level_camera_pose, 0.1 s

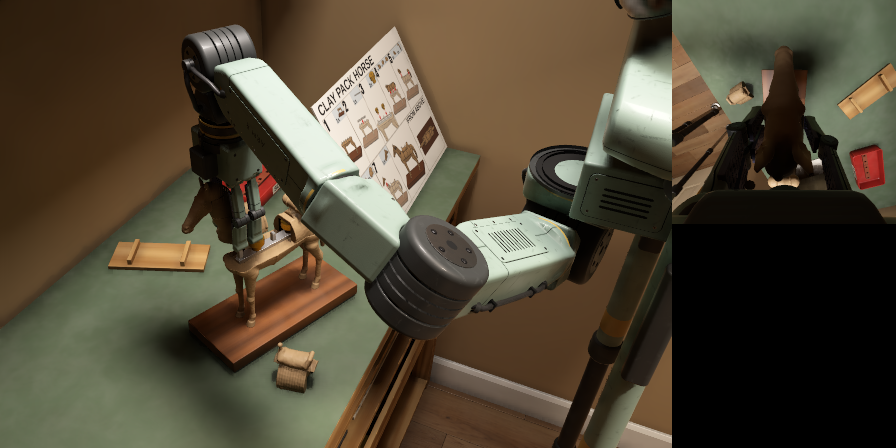R -130 570 750, 0 100 0, -69 0 72, 51. Base. Camera 792, 1 60 80, 100 -2 0
R467642438500600500431500572051 B500500500

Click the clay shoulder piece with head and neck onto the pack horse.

R469645439500600500431500572043
